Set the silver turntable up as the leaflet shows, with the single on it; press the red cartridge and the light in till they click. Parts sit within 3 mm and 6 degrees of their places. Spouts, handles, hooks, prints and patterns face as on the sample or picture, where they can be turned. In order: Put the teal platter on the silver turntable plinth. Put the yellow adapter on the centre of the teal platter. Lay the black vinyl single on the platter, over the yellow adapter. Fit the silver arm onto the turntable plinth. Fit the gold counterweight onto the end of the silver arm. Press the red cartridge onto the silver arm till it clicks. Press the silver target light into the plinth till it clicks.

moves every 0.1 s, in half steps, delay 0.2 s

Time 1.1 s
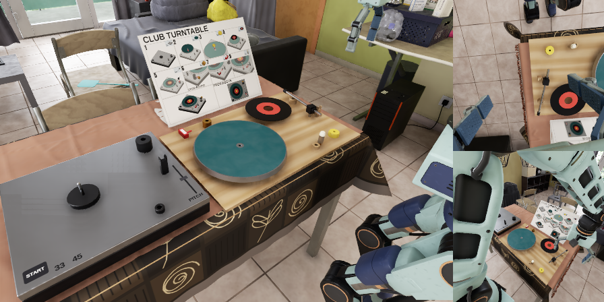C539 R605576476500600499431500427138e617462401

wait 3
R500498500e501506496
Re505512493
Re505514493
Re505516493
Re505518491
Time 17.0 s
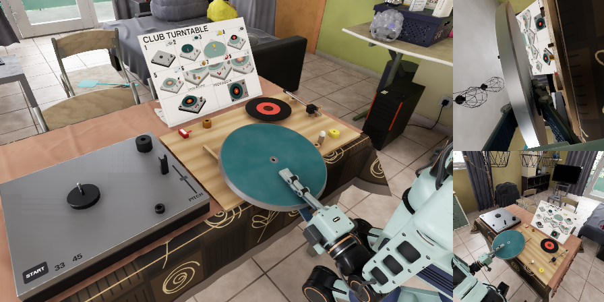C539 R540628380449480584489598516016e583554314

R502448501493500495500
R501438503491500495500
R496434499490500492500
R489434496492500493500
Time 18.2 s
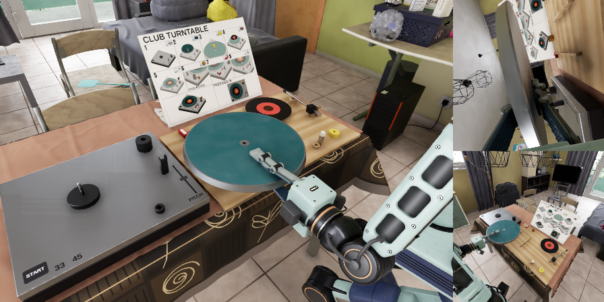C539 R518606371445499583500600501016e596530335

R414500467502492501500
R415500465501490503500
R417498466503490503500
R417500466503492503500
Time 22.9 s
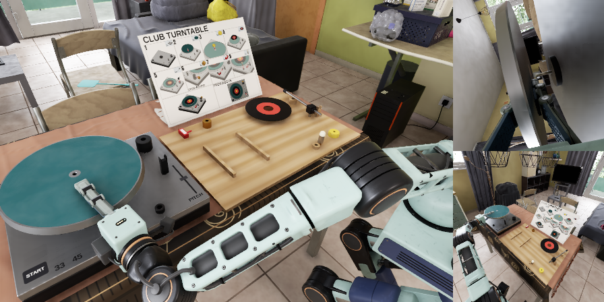C539 R430614352428498569499600501016e556579331

R500508500
R500510500
R500514500500500500500
R500514500
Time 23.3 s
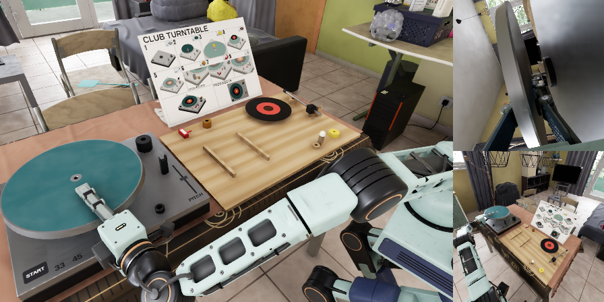C539 R430617352429498570499600501016e555583331

R500506500
hold
hold
hold
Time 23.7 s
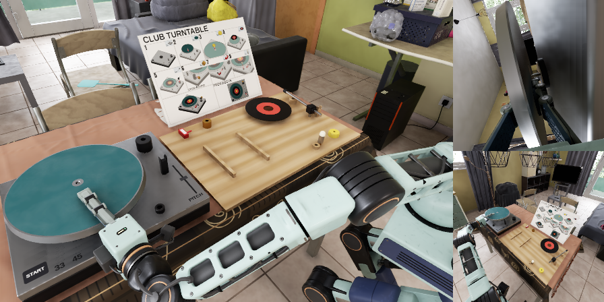C539 R430620352429500570500600500016e555584331

hold
hold
R499496502
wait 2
R499496502498498499512
R499494502497498497500
R499494502497500497500
R502500501
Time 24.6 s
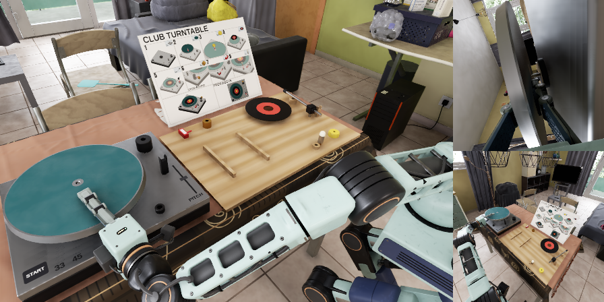C539 R430619352428501570501600499018e555582331

R512500490498500499500
R523500478
R530502468499500497500
R532504465
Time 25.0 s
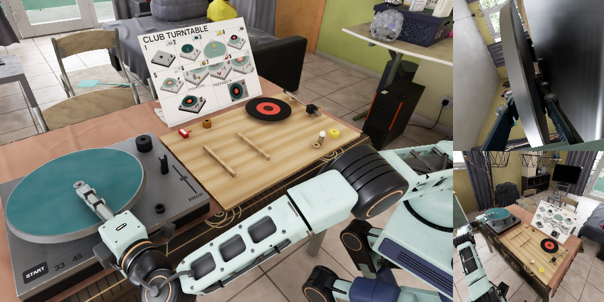C539 R430619352429504570503600497029e556580331

R534504463
R534504465
R534504465
R533504467498500499500
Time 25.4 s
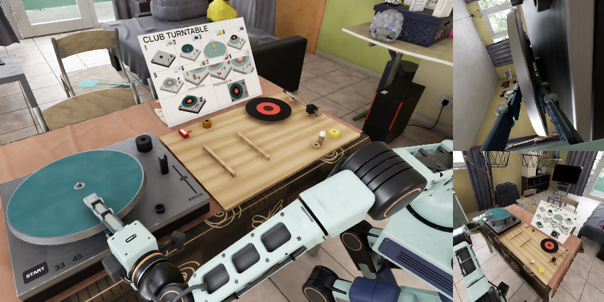C539 R438620345429505570504600497029e560575327

R530506470492500493500
R523508478488500487500
R518508481485500484500
R518506481483500483500
